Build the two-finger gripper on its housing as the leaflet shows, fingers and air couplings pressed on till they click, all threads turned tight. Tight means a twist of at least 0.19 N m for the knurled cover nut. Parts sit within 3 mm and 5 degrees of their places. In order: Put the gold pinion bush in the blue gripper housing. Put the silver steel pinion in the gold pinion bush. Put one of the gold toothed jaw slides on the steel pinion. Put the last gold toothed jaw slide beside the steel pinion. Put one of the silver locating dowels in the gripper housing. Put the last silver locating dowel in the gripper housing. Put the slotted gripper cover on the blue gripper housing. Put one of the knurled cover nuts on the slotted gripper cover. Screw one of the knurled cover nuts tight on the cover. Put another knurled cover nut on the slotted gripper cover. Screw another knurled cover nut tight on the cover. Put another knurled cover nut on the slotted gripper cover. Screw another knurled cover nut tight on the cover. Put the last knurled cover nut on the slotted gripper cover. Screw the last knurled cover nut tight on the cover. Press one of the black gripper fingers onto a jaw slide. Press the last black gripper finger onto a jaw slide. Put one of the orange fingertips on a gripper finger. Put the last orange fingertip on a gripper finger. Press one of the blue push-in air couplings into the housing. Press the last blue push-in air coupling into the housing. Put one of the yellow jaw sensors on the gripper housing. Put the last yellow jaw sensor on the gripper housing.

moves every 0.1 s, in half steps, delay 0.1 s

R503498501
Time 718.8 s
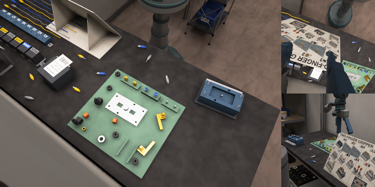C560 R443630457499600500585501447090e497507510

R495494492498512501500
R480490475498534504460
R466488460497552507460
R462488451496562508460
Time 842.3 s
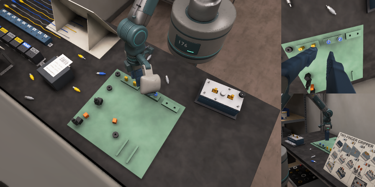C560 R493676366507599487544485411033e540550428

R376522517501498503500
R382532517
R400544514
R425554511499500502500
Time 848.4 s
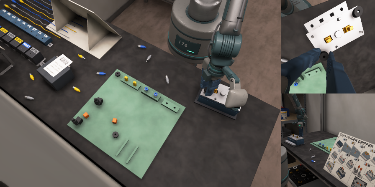C560 R568679354505599487530487406023e574543424

R497498503
hold
hold
R499500504
R497502503499500502500
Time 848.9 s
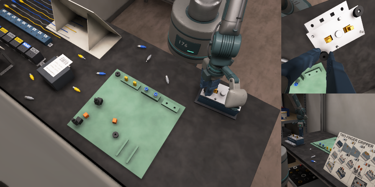C560 R568679354505599487530487406023e573543424

R497502503
R497502503498500501500
R497504503498500501500
R497506503
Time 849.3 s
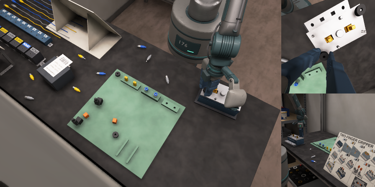C560 R567680354504599487530486406023e574543423

R499508504
R499508504
R499508502
R499510502
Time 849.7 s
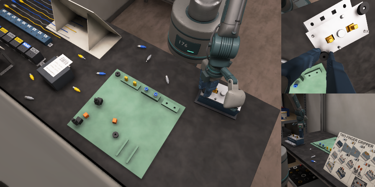C560 R567682354503599486531486406023e573544422

R499506502
R499502504
hold
hold
R495500503500534500500
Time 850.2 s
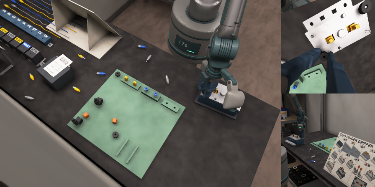C560 R567683354503599486531486406023e573545421

R491500504500570500500
R487500504500588500500
R488500506498588500500
R487500508498590500500
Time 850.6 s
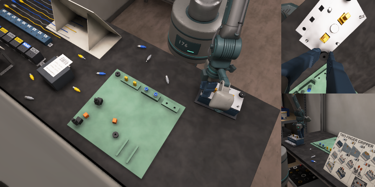C560 R566683354498599486493486401023e574545421

R488500508498584501510
R492500506498554501507
R496500505500522500500
hold
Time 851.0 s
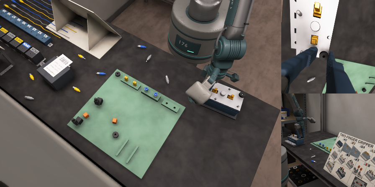C560 R564684355491599488443485419033e575545421

R500496503500494500500
R504492499498458501500
R508486494498420501500
R512484492500398500500
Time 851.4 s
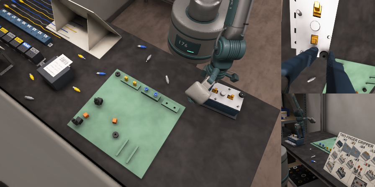C560 R564683355492599488450486414030e575545421

R514486496500396500500
R515492503500394500500
R516496507500392500500
R515498508500388498500
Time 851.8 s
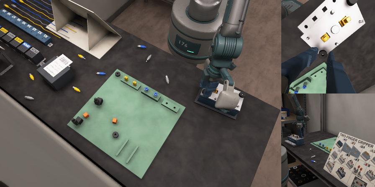C560 R567681354501599486520486403030e574544423

R513498511501386498500
R511498516501384498500
R508496518501384499500
R505496521502384499500
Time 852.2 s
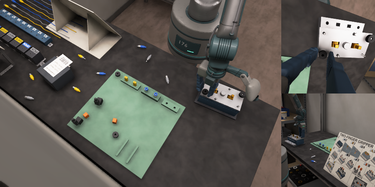C560 R570681355510599492584487447030e573545421

R503498521502384499500
R498498521500384500500
R494498518502386500500
R490498518502386500500
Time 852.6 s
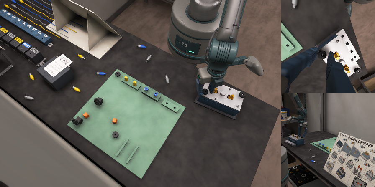C560 R570681359512599503596487525030e572546420

R488498517502386501500
R485500514502384501500
R484502509501384501500
R483506506501384502500
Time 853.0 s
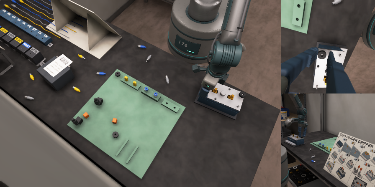C560 R568681362506599511547487587030e573547418

R482506502501386502500
R482506500500386500500
R484504497502386500500
R489502495501410502470
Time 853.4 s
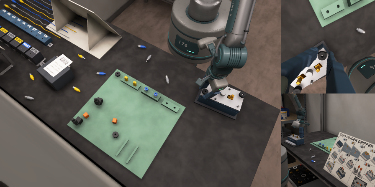C560 R565683362495599513468487594030e575548416

R498500495499454502500
R501498498499488502500
hold
hold
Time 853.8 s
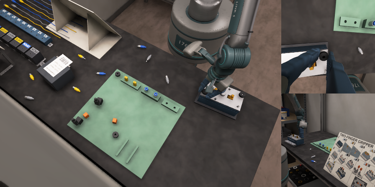C560 R564684360490599510433486573024e576548416

hold
hold
R502496507500546500500
R508496509498592499500
R511496509498618499500
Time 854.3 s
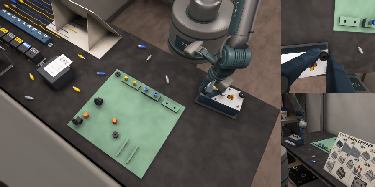C560 R564684360490599511440486579024e576548416

R512496507498620499500
R511496504500620500500
R512496502500618498500
R510496500500618498500
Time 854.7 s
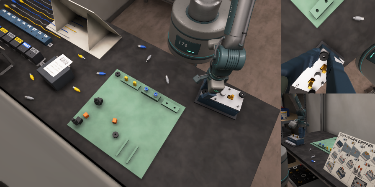C560 R567684361501599513518487598024e574549415

R510496498499620498500
R508496494500620500500
R505496494499618499500
R502496492498618499500
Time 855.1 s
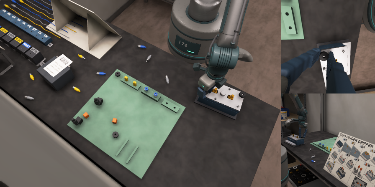C560 R569684359510599507584488553024e572548417

R501496492499620497500
R497496492500620498500
R495496492500620498500
R492496494497618499500
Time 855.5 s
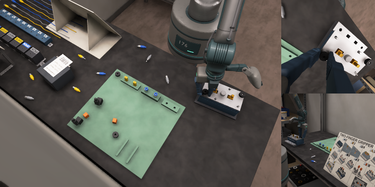C560 R569684357512599496596488475024e572546419

R490496494497618499500
R489496496499614498500
R487496500498612499500
R488496503498608499500
